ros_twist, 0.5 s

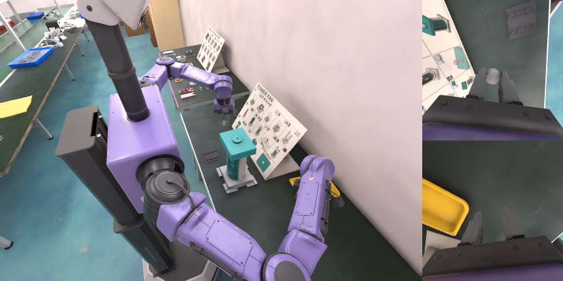R 501 -269 103, 0 -1 -100, -83 -55 0, 38. L 408 247 145, 0 0 -100, -89 45 0, 27. Base. Camera 113 -530 812, 19 70 -69, 94 -33 -7

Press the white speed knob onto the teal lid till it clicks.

right_twist: {linear: {x: 0.000, y: 0.000, z: 0.000}, angular: {x: 0.00, y: 0.00, z: 0.00}}
right_gripper: {position: 0.038}
left_twist: {linear: {x: -0.028, y: -0.167, z: 0.168}, angular: {x: 0.01, y: 0.01, z: 0.83}}
left_gripper: {position: 0.000}
cmd_vel: {linear: {x: 0.000, y: 0.000}, angular: {z: 0.000}}
